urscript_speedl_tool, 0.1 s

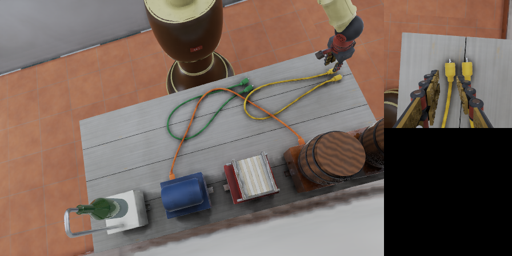R 469 1044 574, 20 98 7, 35 0 -94, 31. Base. Camera 1119, -13 95 29, 99 14 0

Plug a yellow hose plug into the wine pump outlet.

speedl(in_tool([0.000, 0.000, 0.000, 0.00, 0.00, 0.00]), a=5)
rq_move(195)
set_base([0.000, 0.000, 0.00])
